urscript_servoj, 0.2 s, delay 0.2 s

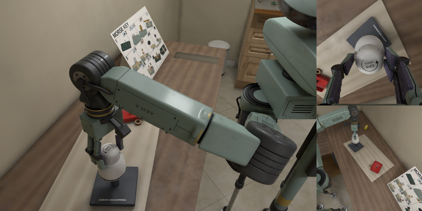R joints -72 119 75 88 61 104 -163, 684 175 173, 0 0 -100, 65 76 0, 63. Torso joints 572. Base. Camera 553 578 664, 0 -77 -63, -100 0 0
servoj([-1.2524, 2.0745, 1.3033, 1.5310, 1.0630, 1.8233, -2.8515])
rq_move(121)
set_torso([0.572])
set_base([0.000, 0.000, 0.0000])

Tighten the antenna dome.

servoj([-1.2236, 1.9924, 1.2257, 1.5279, 1.1382, 1.9020, -2.3020])
rq_move(172)
